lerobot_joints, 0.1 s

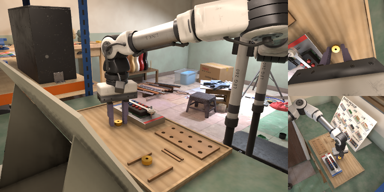R joints -21 105 103 101 77 75 -151, 694 -242 24, 0 0 -100, 96 -27 0, 32. Torso joints 646. Camera 1039 275 316, -62 -71 -32, -76 65 1
{"j1.pos": -20.7, "j2.pos": 105.1, "j3.pos": 102.8, "j4.pos": 100.5, "j5.pos": 76.9, "j6.pos": 74.9, "j7.pos": -150.6, "grip.pos": 29, "t1.pos": 646.1}

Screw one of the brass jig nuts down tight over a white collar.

{"j1.pos": -20.6, "j2.pos": 105.0, "j3.pos": 102.9, "j4.pos": 100.5, "j5.pos": 77.0, "j6.pos": 74.8, "j7.pos": -150.6, "grip.pos": 0, "t1.pos": 646.1}
